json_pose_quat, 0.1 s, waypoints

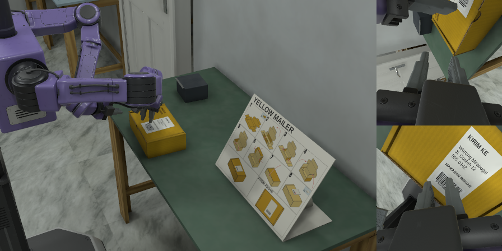R 480 -19 113, 2 31 -95, 73 -66 -20, 22. L 396 36 158, 81 37 -46, -50 3 -87, 34. Base. Camera -39 -1449 1091, 36 75 -56, 90 -44 -1
{"right": {"position": [0.480, -0.019, 0.113], "rotation": [0.140, -0.908, -0.388, -0.072], "gripper": 0.022}, "left": {"position": [0.396, 0.036, 0.158], "rotation": [0.469, -0.658, 0.543, -0.228], "gripper": 0.034}, "base": [0.000, 0.000, 0.000]}

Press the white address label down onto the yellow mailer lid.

{"right": {"position": [0.464, -0.039, 0.150], "rotation": [0.140, -0.908, -0.388, -0.073], "gripper": 0.047}, "left": {"position": [0.375, 0.067, 0.173], "rotation": [0.468, -0.659, 0.545, -0.224], "gripper": 0.059}, "base": [0.000, 0.000, 0.001]}
